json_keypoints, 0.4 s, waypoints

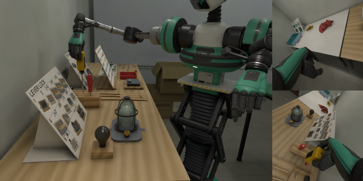R 341 -625 290, -12 -8 -99, 78 61 -15, 36, tips 14 20 124, 21 71 126, 4 72 125, -12 63 121, -28 67 109. L 460 258 240, 0 0 -100, -100 0 0, 15, tips 15 -26 125, 15 -68 126, 6 -43 74, -10 -40 66, -21 -39 59. Base. Camera 1096 363 488, -76 -58 -31, -62 79 4
{"right": {"points": [355.9, -615.1, 408.2, 318.9, -642.2, 293.7, 362.9, -608.2, 285.3], "thumb": [14.4, 20.4, 124.3], "index": [20.9, 71.1, 125.7], "middle": [4.0, 72.1, 125.3], "ring": [-12.1, 62.5, 120.6], "little": [-27.5, 66.6, 109.4]}, "left": {"points": [460.1, 257.2, 360.0, 442.0, 257.8, 240.1, 477.4, 257.7, 240.0], "thumb": [14.9, -25.6, 124.8], "index": [15.3, -68.3, 125.8], "middle": [6.2, -43.5, 74.1], "ring": [-9.8, -40.5, 66.0], "little": [-21.1, -38.8, 59.5]}, "base": [0.0, 0.0, 0.000]}

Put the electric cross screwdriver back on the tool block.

{"right": {"points": [385.9, -622.5, 395.5, 369.4, -637.7, 275.8, 399.7, -610.0, 275.2], "thumb": [16.3, 49.6, 115.3], "index": [20.7, 52.9, 120.8], "middle": [3.6, 61.4, 122.0], "ring": [-11.5, 59.8, 119.7], "little": [-27.4, 66.5, 109.3]}, "left": {"points": [459.8, 257.5, 359.9, 441.7, 258.0, 240.0, 477.1, 257.9, 239.8], "thumb": [14.7, -25.7, 124.8], "index": [14.8, -68.6, 125.7], "middle": [6.2, -43.8, 74.4], "ring": [-9.8, -40.6, 65.8], "little": [-20.8, -39.6, 58.9]}, "base": [-0.1, -0.1, 0.000]}
